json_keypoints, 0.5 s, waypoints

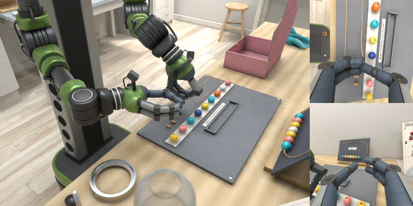R 559 -168 141, 94 34 0, 34 -94 0, 14, tips 0 -16 146, 12 15 147, -12 15 147. L 509 -27 66, 14 22 -96, 99 -3 14, 0, tips 0 6 129, 12 -5 130, -12 -5 130. Base. Camera 824 -615 523, -49 65 -59, 80 60 0
{"right": {"points": [446.1, -209.2, 141.0, 552.9, -152.0, 140.7, 564.6, -183.9, 140.7], "thumb": [0.0, -16.1, 145.6], "index": [11.5, 14.9, 146.5], "middle": [-11.5, 14.9, 146.5]}, "left": {"points": [491.8, -53.7, 181.3, 518.9, -27.5, 66.9, 499.1, -26.9, 64.1], "thumb": [0.0, 6.0, 128.5], "index": [11.5, -5.3, 130.5], "middle": [-11.5, -5.2, 130.4]}, "base": [0.0, 0.0, 0.000]}

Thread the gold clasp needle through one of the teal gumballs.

{"right": {"points": [446.2, -209.1, 141.0, 553.0, -151.7, 140.6, 564.8, -183.9, 140.6], "thumb": [0.0, -15.9, 145.9], "index": [11.5, 14.5, 146.5], "middle": [-11.5, 14.5, 146.5]}, "left": {"points": [475.4, -64.4, 183.8, 527.9, -5.1, 93.0, 508.9, -0.4, 87.4], "thumb": [0.0, 4.0, 127.5], "index": [11.5, -3.3, 129.8], "middle": [-11.5, -2.9, 129.7]}, "base": [-0.1, -0.1, 0.000]}
